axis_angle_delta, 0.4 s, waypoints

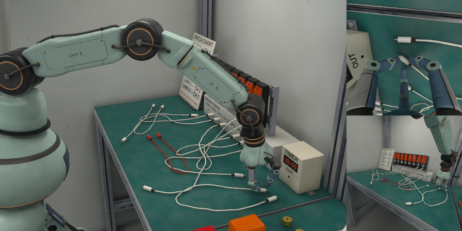R 600 -314 31, 19 -1 -98, -90 41 -18, 24, tips 0 -20 146, 17 10 147, -17 10 147. Base. Camera 23 -1136 681, 32 86 -40, 94 -35 -2

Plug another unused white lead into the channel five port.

position: -0.3 0.0 -1.1; rotation: 0.98 0.22 0.00 0.5; gripper: 2.4; thumb: 0.0 -0.1 0.0; index: 0.0 0.0 0.0; middle: -0.1 0.0 0.1
